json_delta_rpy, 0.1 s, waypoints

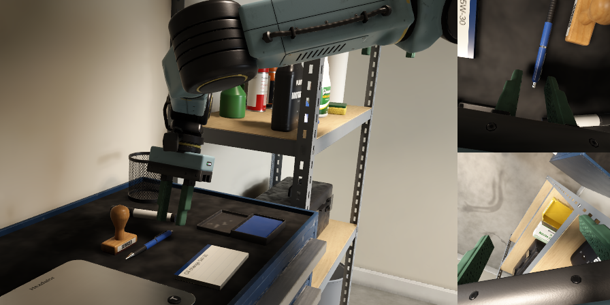R 421 20 357, 0 0 -100, 0 100 0, 110. L 309 534 38, -18 19 -97, 70 71 0, 30. Camera -501 732 351, 91 -34 -22, -33 -94 6

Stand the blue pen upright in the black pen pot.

{"right": {"position": {"x": 0.2, "y": -0.3, "z": -0.1}}, "left": {"position": {"x": 7.2, "y": -6.0, "z": -15.0}, "rotation": {"roll": 10.0, "pitch": 9.5, "yaw": 1.0}}}
